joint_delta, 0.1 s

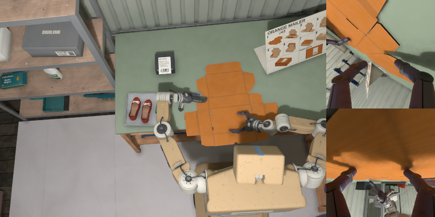R joints 67 34 -83 118 -39 -33 -2, 397 -16 796, 38 64 -67, -86 51 1, 100, tips 0 -59 146, 0 57 146. L joints 81 27 -81 38 -61 45 -20, 552 171 824, 13 -83 -54, 65 48 -59, 57, tips 0 37 146, 0 -36 147. Torso joints 388. Base. Camera -107 270 2620, 32 7 -94, -5 -99 -9

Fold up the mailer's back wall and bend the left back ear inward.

R486503494504524481464499t500500500i500500500 L499500503502500496501501t500500500i500499500 B500500500
